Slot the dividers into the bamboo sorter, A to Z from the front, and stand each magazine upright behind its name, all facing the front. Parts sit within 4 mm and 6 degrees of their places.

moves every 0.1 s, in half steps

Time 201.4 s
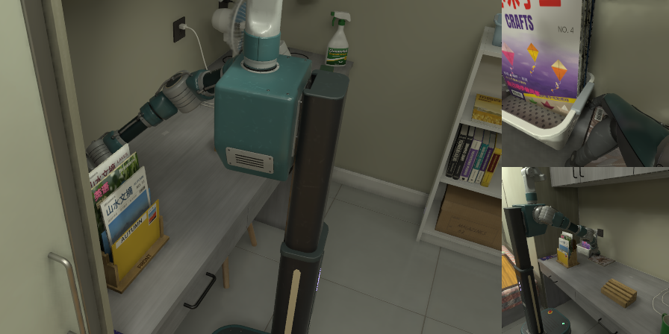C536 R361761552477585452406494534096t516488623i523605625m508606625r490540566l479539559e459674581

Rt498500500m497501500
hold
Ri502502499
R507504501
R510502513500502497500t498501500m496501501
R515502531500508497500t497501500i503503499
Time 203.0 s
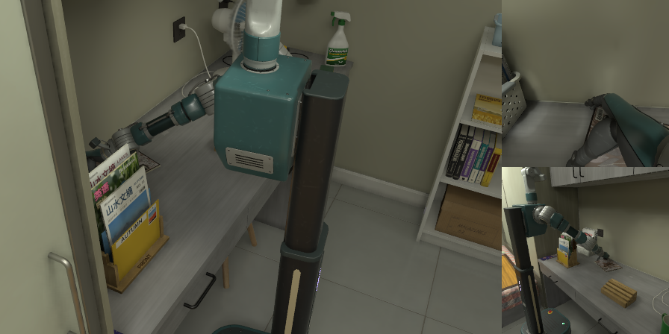C536 R372761584461584463425494565096t514487623i524606624m507607625r490540566l479539559e482683594

R536506566499528496500
R529506568499532496500
R525508569499534496500
R519508569499534499500
R521508570497536497500m496500501e506506497
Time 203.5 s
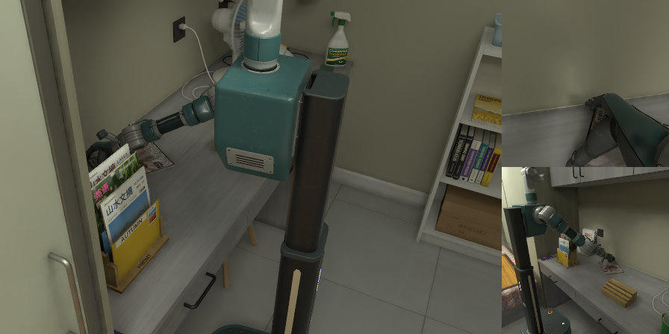C536 R378761601453584473443494582096t515487623i523606624m507604625r490540566l479539559e489686595

R523508570499536496500e504502499
R529508570499538496500m495501501e506502500
R535510567499536496500m495502500
R539510566497536497500
R537510559497534497500m494502500
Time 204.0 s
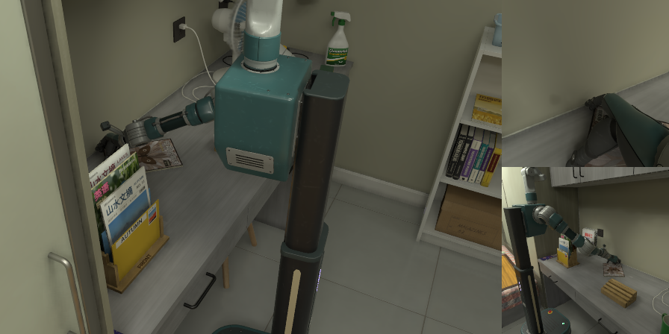C536 R383760617447584488469494595096t515487623i523606624m507605625r490540566l479539559e492688595

R532510551497530497500m494502500
R523510534497520497500m494502501
R516510518
Rm493502501
R509510503496504496500m493503500
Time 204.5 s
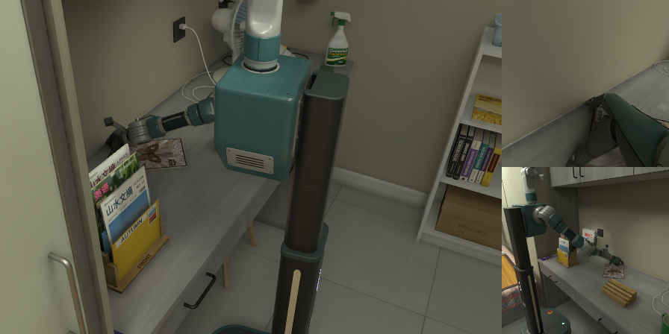C536 R386760625446584495481493598096t515487623i523606624m507605626r490540566l479539559e493688594

hold
Rm492503500
R509508503m492503500
R506488503
R504466504497502497500
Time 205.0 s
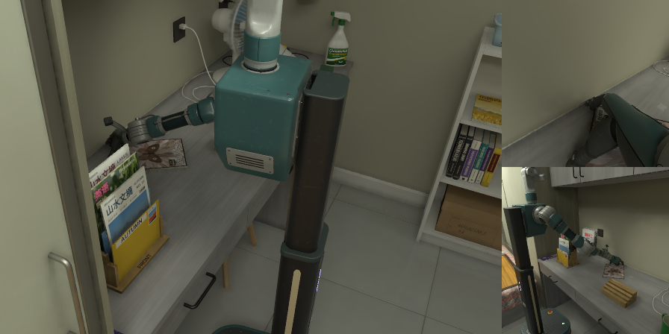C536 R387760625447584495482494598096t515487623i523606624m504608626r490540566l479539559e493688595

R506444506501496496500e516470535
R510432504510486493500m501500500e522460544
R523444508518474487500m505499500
R531462511525466483500m506498500
R537472514528462480500
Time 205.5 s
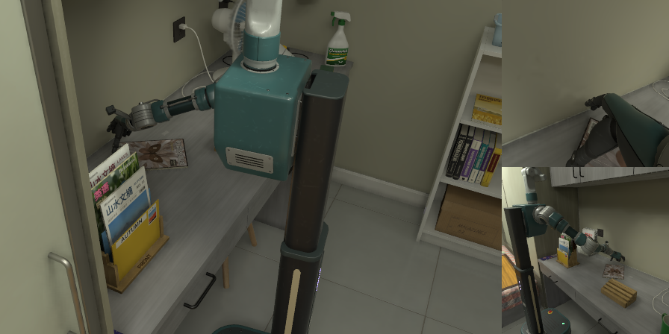C536 R391748628455589497467486593096t515487623i523606624m504607626r490540566l479539559e499680605

R538474515528462480500
R538472515528460480500
R538474515528460480500
R540474514531460480500
R541476515531462480500
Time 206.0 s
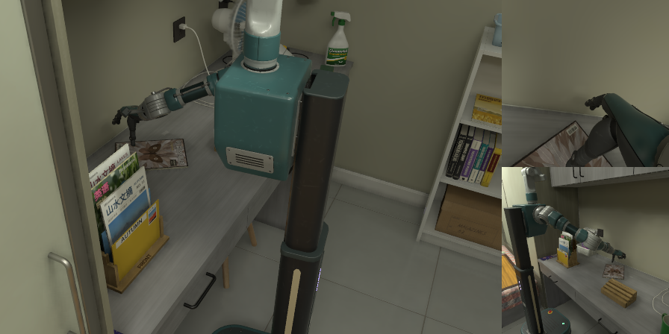C536 R401742632471595508435474571096t515487623i523606624m506607626r490540566l479539559e508669613

R540474514529462481500
R538474515528460480500
R540476514528460480500
R541478515529462478500
R544486515529462478500
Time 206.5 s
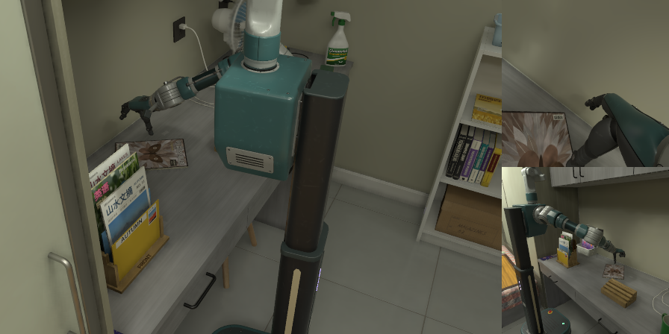C536 R412737637483595525411474537096t515487623i523606624m506607626r490540566l479539559e515658618

R544492515529460481500
R548506516528460480500
R551514516528462480500
R551524519528464480500
R551530519527466481500
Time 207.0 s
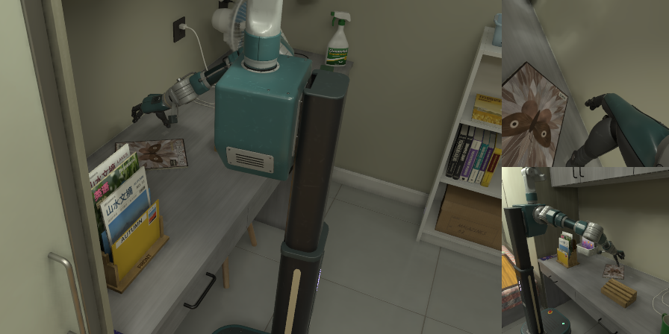C536 R424738643488589544401486500096t515487623i523606624m506607626r490540566l479539559e522651620

R541528515520474486500
R530520510514482491500
R517512503507490496500
hold
hold
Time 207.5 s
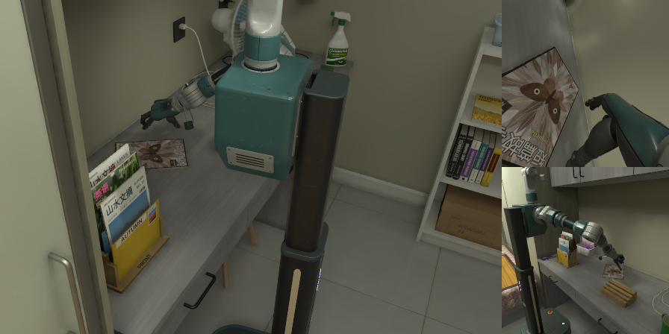C536 R430743646487585551401495484096t515487623i523606624m506607626r490540566l479539559e524650620

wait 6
R499496499
hold
hold
hold
R501514507
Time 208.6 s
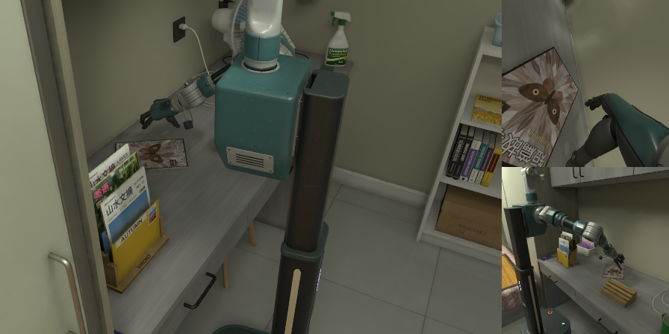C536 R430743646487585551401495484096t515487623i523606624m506607626r490540566l479539559e524650620

R502530516
R502542524500502500500
R499544527e479534490
R499544527501502501500e479538488
R499542524
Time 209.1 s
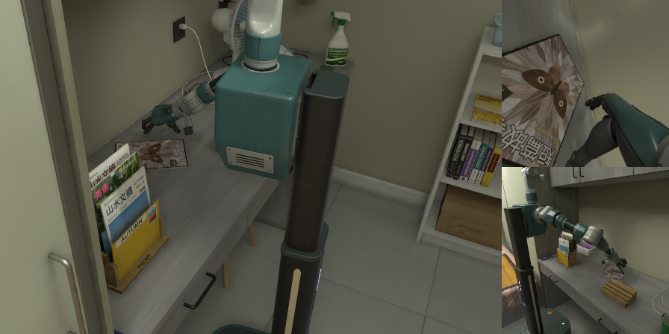C536 R430752652487585551401494485096t515487623i523606624m506607626r490540566l479539559e519657618

R500536520
R502528516
R500520511
R500518508
R499516507
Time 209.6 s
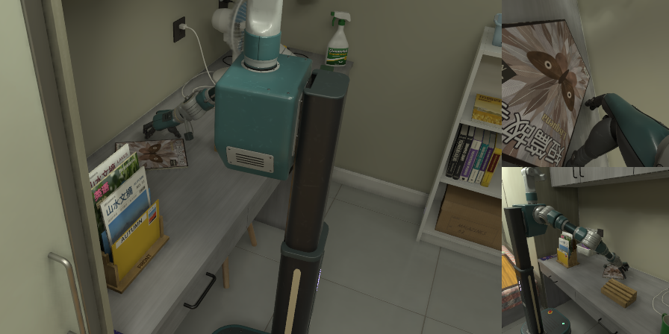C536 R429760656487585552401494485096t515487623i523606624m506607626r490540566l479539559e517665615

R500514506
R500508503
Rt502502501
Rt504502501
Rt504503501i501499500
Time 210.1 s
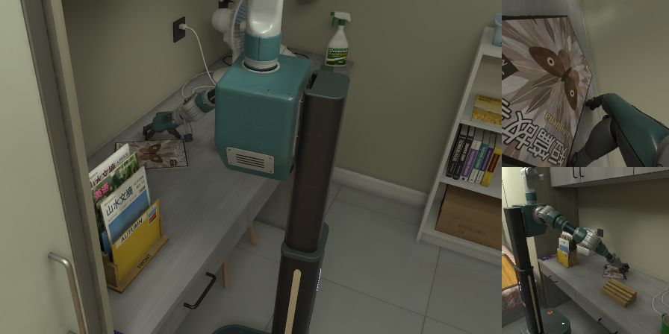C536 R429762657488585552401495486096t512486622i523606624m506607626r490540566l479539559e515667615

Rt505503502
R503502497t506504502
R506500489499502501500t507504502
R512500473499508501500t506504502
R521502450499516501500t507503501
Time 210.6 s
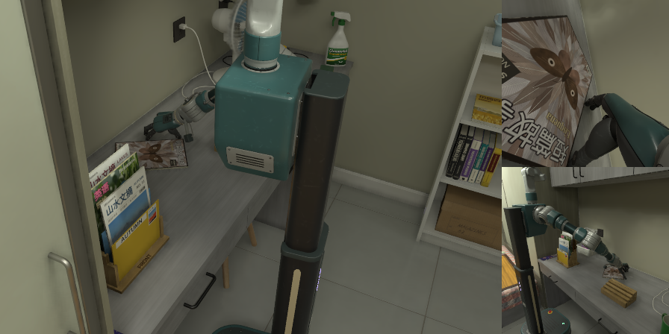C536 R430761656490585552401495488096t512489623i524606624m506607626r490540566l479539559e517666615

R529502433499522501500t508501501i501499501
R533502426499526501500t510500501
R532504425499528501500
R529504425500528500500t510500500
R526506422499528501500t511500500i500499500
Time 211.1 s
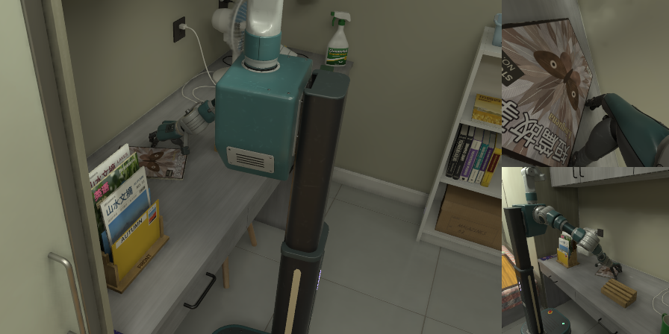C536 R438761640501585553401495509096t513489623i524606624m506606626r490540566l479539559e523666615

R522506421499528501500t511499500
R520506419499528501500
R516506418499528501500t512500501
R515506422499528501500i501499500e486534483
R510508429499524501500i500498501
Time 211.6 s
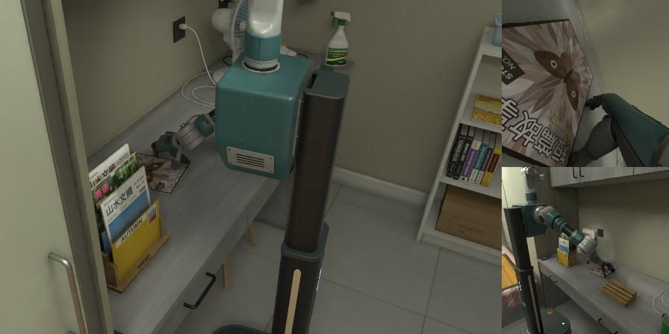C536 R442761622512585552405495532096t514488623i524605624m506606626r490540566l479539559e523672612

R506506448499518501500i500496501
R505506469t512501501i500495502
Ri501495501
Ri501495501
hold
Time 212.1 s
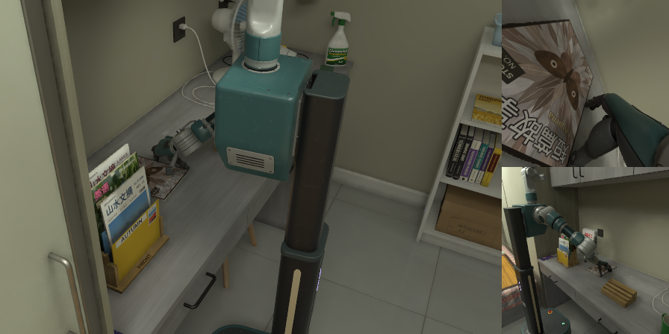C536 R443761617516585551408495539096t515488623i523603625m506607626r490540566l479539559e521675610

R504504493t512501500i501495501
R504488493i501494502
R504466496i501493502
R496446499499506507500i500501500
R489438500497514511500t499500500i500507498
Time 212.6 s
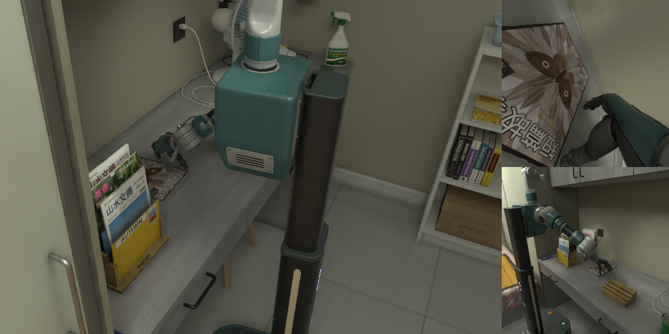C536 R443755616516585550408494540096t526488623i524596627m506606626r490540566l479539559e522672612

R477454495492524520500t492499500i500509498
R469474492488532527500t490499500i500507498
R463486489483536531500t492499500
R463488489485538533500
R463486489486538531500e481526485
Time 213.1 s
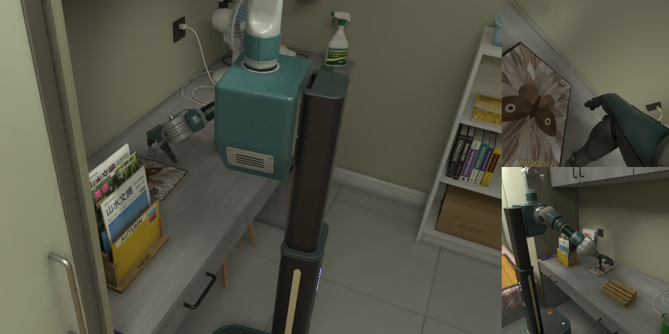C536 R434748614507593537425480564096t516487623i524603625m506607626r490540566l479539559e521675610

R464488488486538531500e480526483
R462486488485538533500
R462488488485536533500
R463488489486536531500
R464488488486538531500
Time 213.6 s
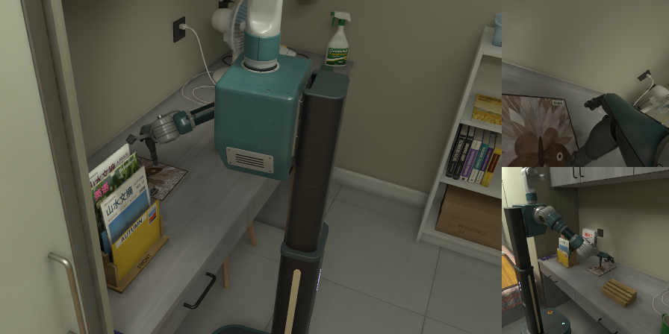C536 R424746611490596525457473586096t515487623i524603625m506607626r490540566l479539559e515683605

R463490486485538533500
R463490486485538533500
R463490486486536531500
R460492486486536531500e467528468
R456494485486538531500e461528465
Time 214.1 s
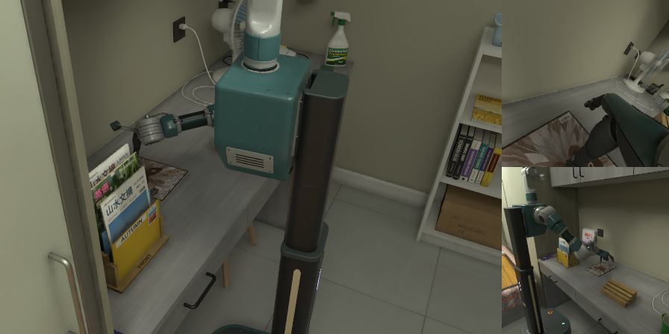C536 R413743608470594518494479598096t515487623i524603625m506607626r490540566l479539559e509691597

R453494485485538533500
R453496482485536530500
R456498482488532527500
R464498485490524521500
R477500489495516514500
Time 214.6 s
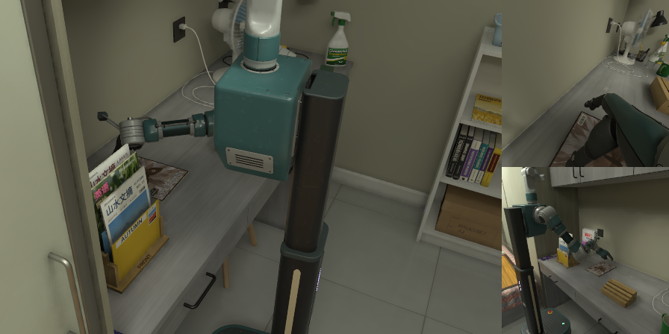C536 R401743604452586519526493596096t515487623i524603625m506606626r490540566l479539559e499698586

R490500496497508509500
hold
R501498499
hold
hold
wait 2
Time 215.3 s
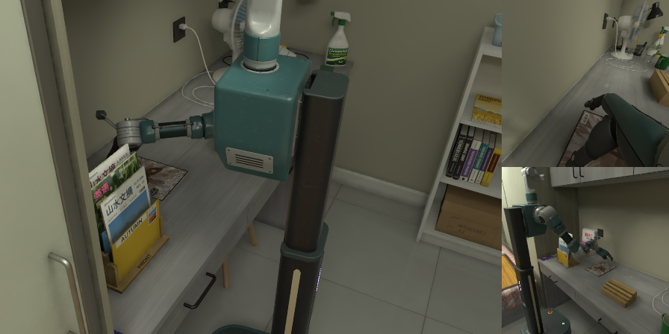C536 R399743604450584519530496595096t515487623i524603625m506607626r490540566l479539559e498698585

R493514499
R483530500
R475542500
R473544502
R473548502
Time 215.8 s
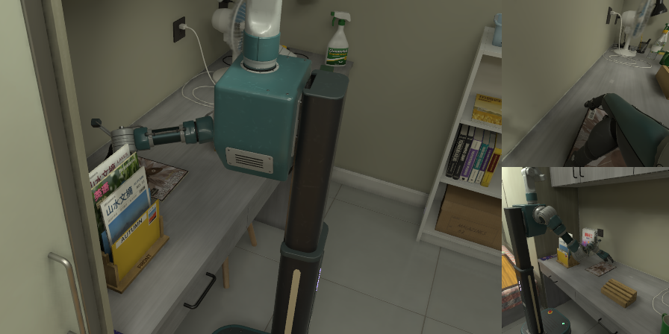C536 R394751605450584519529496595096t515487623i524603625m506606626r490540566l479539559e493699581

R475546503e463496481
R479538502e467496485
R484528502
R490522499
R493518501
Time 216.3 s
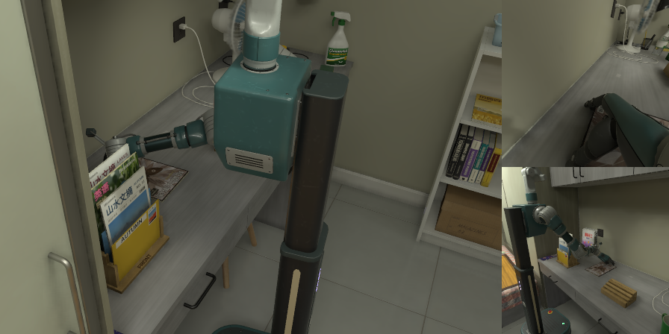C536 R389759606450584519529495595096t516487623i524603625m506607625r490540566l479539559e486699577

R493518501
R494522500
hold
R500518500m497496501
Rm496495502
Rt499502500m496495502
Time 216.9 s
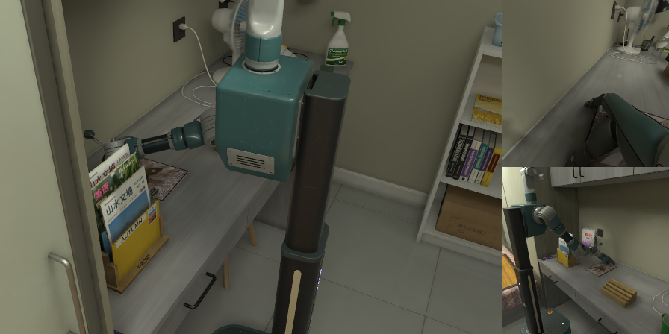C536 R388760607450584521530494595096t516486622i524603625m509609624r490540566l479539559e484699575

R500516497m495494503
R503512497t498503501
R507504496m494493503
R521502493494502500500
R538500487494504500500m494492502
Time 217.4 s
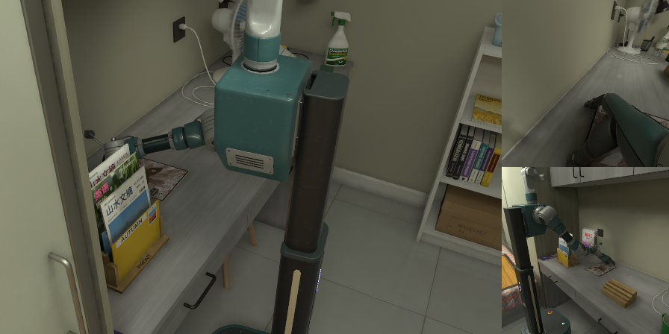C536 R389760606450584521530494595096t515489623i524603625m508608625r490540566l479539559e485699576

R558502478496508499500
R568502474497510500500m494494501
R570504471497510500500t499499500e552512509
R569506472t500499499
R569508469497504500500t501499500
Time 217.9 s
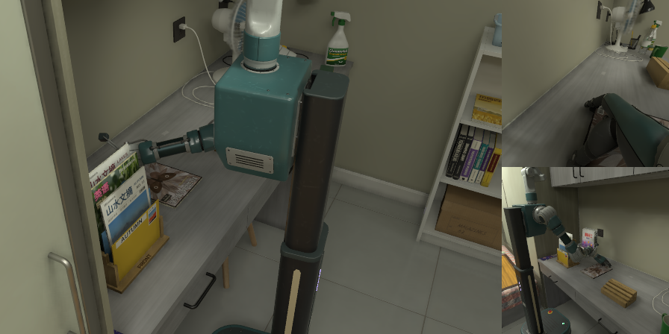C536 R403759601451584524535494593096t514488623i524603625m506603626r490540566l479539559e497702578

R570508468m496498500
R570508468m496499500
R569508469m496500500e555504509
R569508467e552502509
R569508467t499499500m496500500
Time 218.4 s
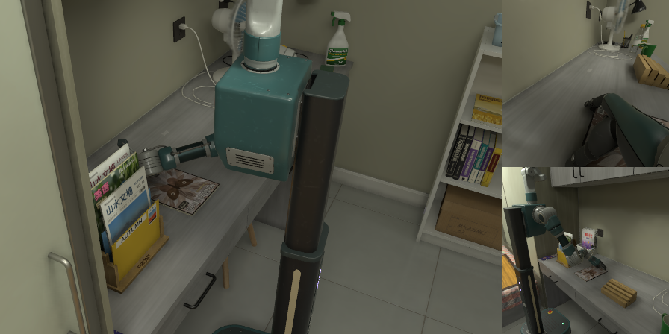C536 R419760594451584524536494593096t516488623i524603625m506605626r490540566l479539559e511704580

R569508467m496500500
R570508468
R570508468
R570508468t498499500m497499501e551494505
R569508467e548492505
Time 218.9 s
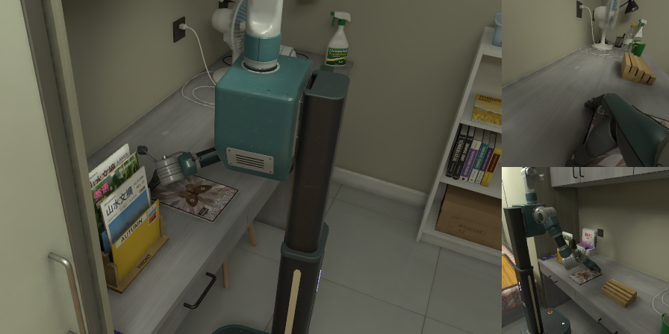C536 R435760587451584524536494593096t516488623i524604625m506607625r490540566l479539559e524704580

R569508467m496498501e552494498
R569508467m496497501e562502479
R570508468m495496501e568502474
R568508468t499500500e566502467
R560508472m494495501e558498472
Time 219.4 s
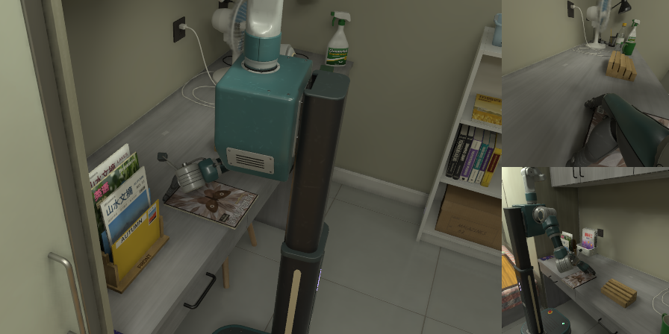C536 R450760580451584524536494593096t515487623i524604625m508608625r490540566l479539559e538704576

R544508478496502499500
R524508487m494495501
R510508493t499501500m494495501
hold
Rm494494501
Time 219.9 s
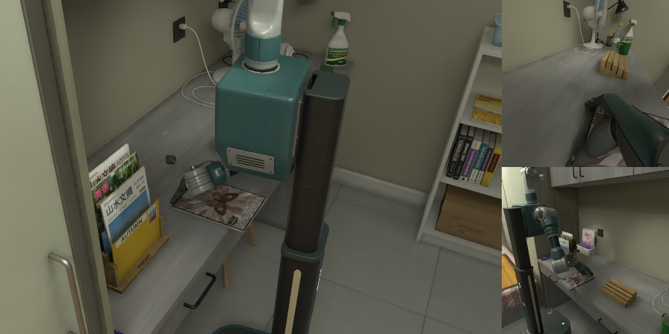C536 R456760578452584524536494593096t515487623i524604625m507607625r490540566l479539559e543703574

R504504496
R501486496m493494501
R500464497t500501500e514496497
R499446499e517498488
R499446499t501500500m502502500e514498491
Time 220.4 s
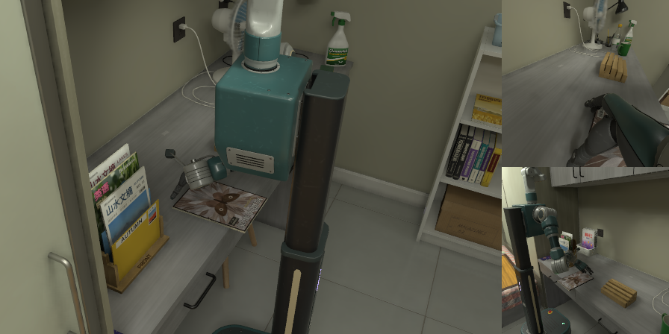C536 R456755578452585523536495593096t514488623i524604625m500602626r490540566l479539559e544703573

R497466500m505504499
Rm505504499
R499498499
hold
Rm501501500
hold
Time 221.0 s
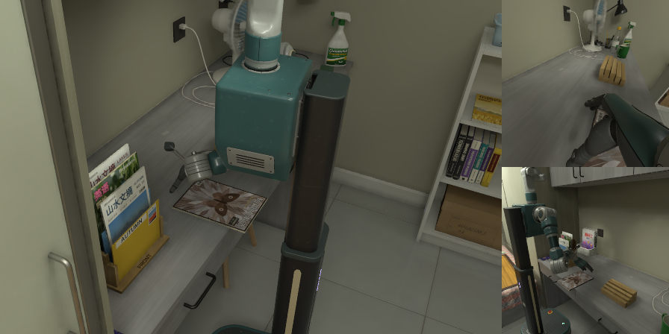C536 R455750578452585523536496593096t515488623i524604625m506606625r490540566l479539559e545703573

hold
R500502500
hold
hold
R500500497
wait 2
B497500500
B488500500
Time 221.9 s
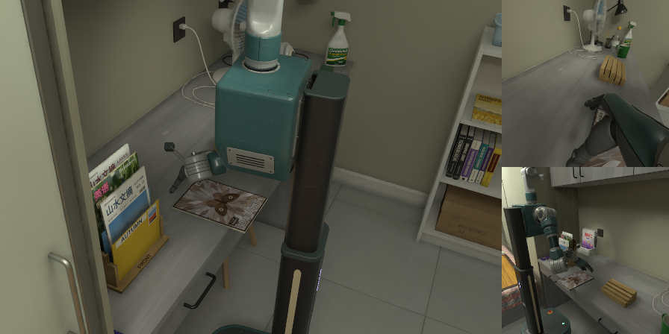C536 R455751578452585523536496593096t515488623i524604625m506606625r490540566l479539559e545703573

B474500500
B460500499
B449500499
B443500499
B441500499
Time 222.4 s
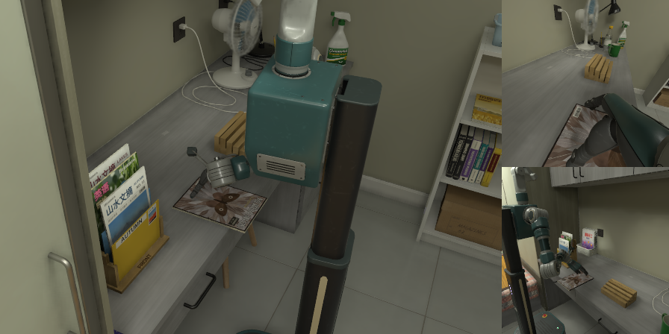C536 R475750572452585523537496593096t515488623i524604625m506606625r490540566l479539559e565703567

B443500499
B448500499
B456500500
B467500500
B480500500
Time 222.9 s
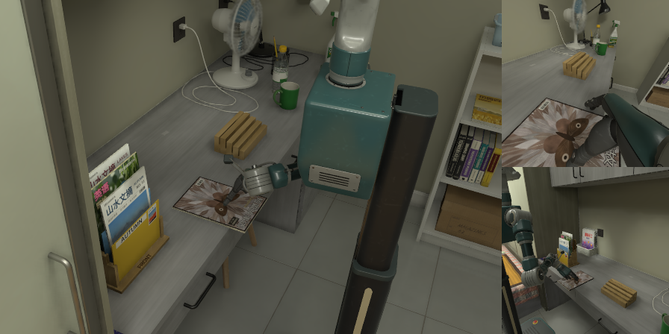C536 R499750565452584523537496593096t515488623i524604625m506606625r490540566l479539559e588703560

hold
hold
hold
hold
hold
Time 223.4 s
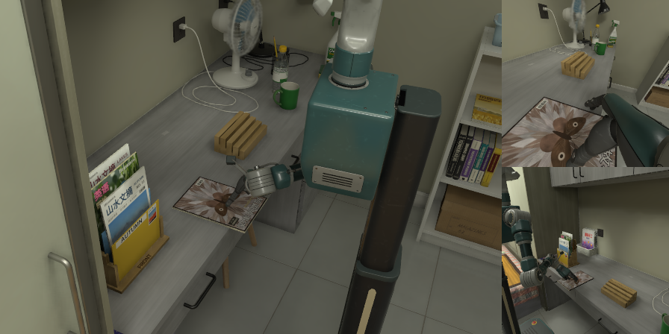C536 R500751565452585523537496593096t515488623i524604625m506606625r490540566l479539559e590703560

hold
hold
hold
hold
R500476497501498499500
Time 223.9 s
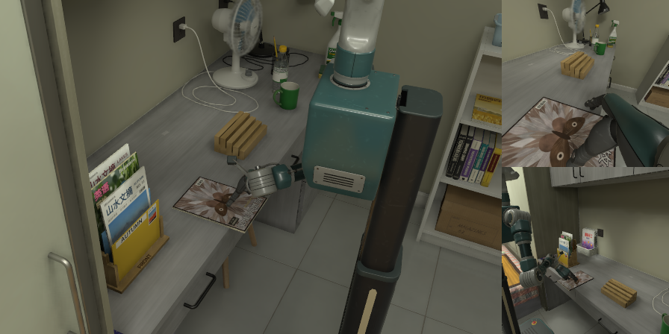C536 R500750565452585523537496593096t515488623i524604625m506606625r490540566l479539559e590703560

R503454497501494496500
R507456493503482486500
R514476489504470473500
R521496481507456462500e499472550
R525510480508446455500e498466557
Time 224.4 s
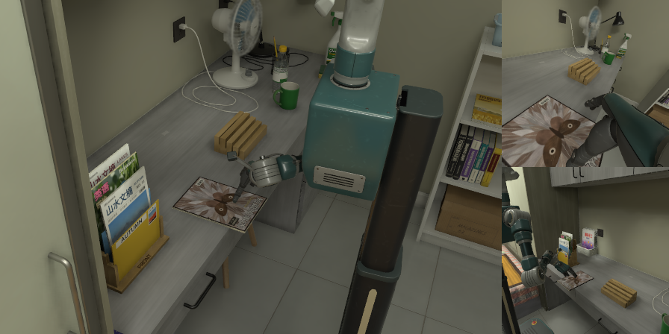C536 R503744563463591517517488598096t515488623i524605625m506606625r490540566l479539559e590699566

R527516478511440452500e496464555
R528518477511438449500e494466550
R529516478511436449500e491466547
R532514481514436449500t500506502i500497501m500497501e489468545
R534514483516436452500t500512502i500491501m500491501e489468543
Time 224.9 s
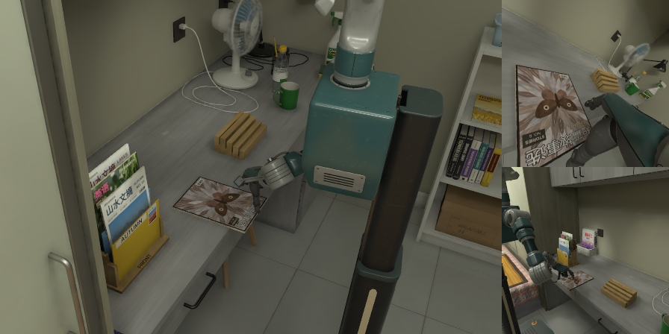C536 R512748558497599517458484589096t515489623i524604625m506606625r490540566l479539559e588691579

R534514485516434452500t500514501i500488500m500488500
R532514487515434453500i500490499m500489499
R534512488516434455500i500491499m500489499
R532512490521434456500t500502499i500489500m500488500
R530512493522434457500t500488498i500487500m500488500
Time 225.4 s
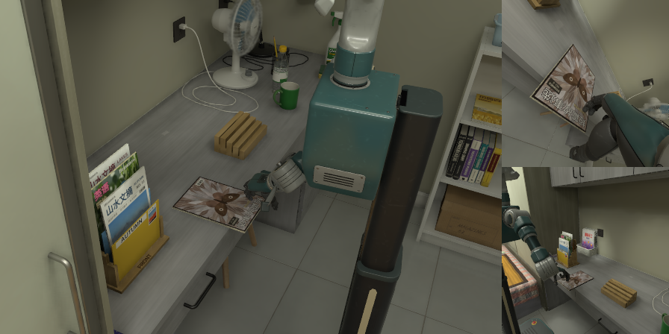C536 R522751556521590538413500549069t515504625i524587625m506588625r490540566l479539559e585685586

R528512494522434457500t500488499i500487500m500488500
R528510497524432459500i500488500m500488500
R527512495525432460500i500490500m500488500e485482521
R525512497526432461500i500495500m500495500
R520512497526432461500i500497500m500495500
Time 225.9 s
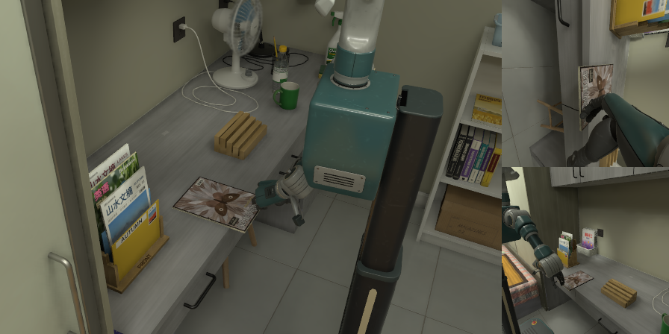C536 R528754557519570569404529497063t515492624i524569625m506571625r490540566l479539559e582681590

R518512498528432463500t500506501m500499500
R516512498529432464500t500504500m500498500
R517512497529432467500t500509500m500499500
R513512496531432469500t500511500
R510514493534430468500t500512500
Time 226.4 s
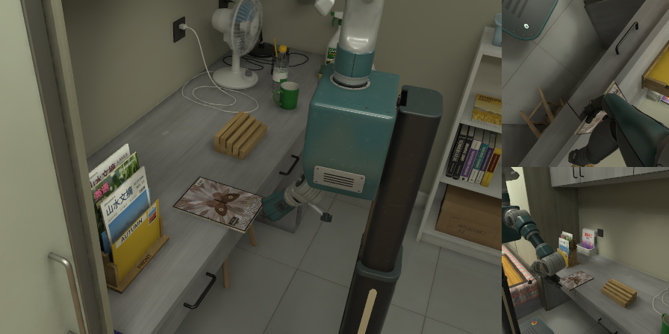C536 R531756558489547587433561458053t515501624i524568625m506569625r490540566l479539559e580680592

R507516490535430470500t500512500
R506516489534430471500t500512500
R507516487535432473500t500513500e484498504
R505516486536432474500t500513500
R504516482538432476500t500503500i500498500m500498500
